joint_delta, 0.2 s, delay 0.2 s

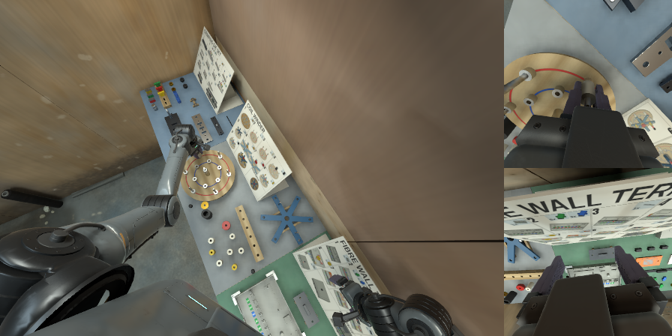R joints 37 77 -80 132 -63 -35 165, 221 -324 227, 0 0 -100, -50 -87 0, 94. L joints 15 10 29 61 -3 -79 59, 457 494 83, 0 0 -100, 100 -6 0, 25. Torso joints 681. Base. Head 29 68. Camera 210 28 969, 33 18 -93, 48 -88 0

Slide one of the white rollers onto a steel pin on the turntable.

L499499500502500499500517 E499500
